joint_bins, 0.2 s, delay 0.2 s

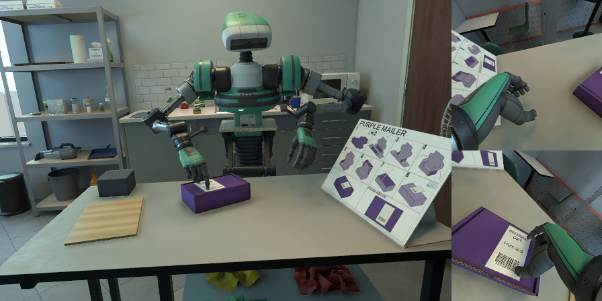R joints 33 49 -39 102 60 -54 4, 514 -165 79, -1 15 -99, 85 52 7, 48, tips 15 4 124, 15 90 125, 7 44 74, -10 41 66, -22 39 59. L joints 24 66 -40 132 33 -61 86, 433 165 123, 7 -42 -90, -96 -28 5, 46, tips 15 -17 124, 21 -78 126, 4 -77 125, -12 -78 121, -27 -79 109. Torso joints 284. Base. Camera 1497 8 456, -96 -8 -25, -7 100 -5

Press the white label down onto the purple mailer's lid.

127 128 128 128 128 130 128 126 128 128 128 128 127 128 128 128 128 128 128 128 128 128 128 128 128 128 128 128 128 128 121 128 128 128 128 128 128 128 128 128 128 128 128 128 128 128 128 128 128 128
